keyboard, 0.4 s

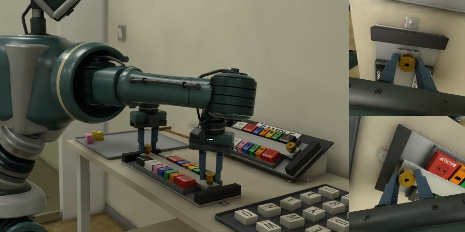R 107 376 1091, 0 100 1, -96 0 29, 30. L -77 377 1360, -1 100 0, 87 1 49, 33. Base. Camera 435, 1 19 98, 100 -3 0

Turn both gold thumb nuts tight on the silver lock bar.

R> f1 e44 x8 L> e44 x11
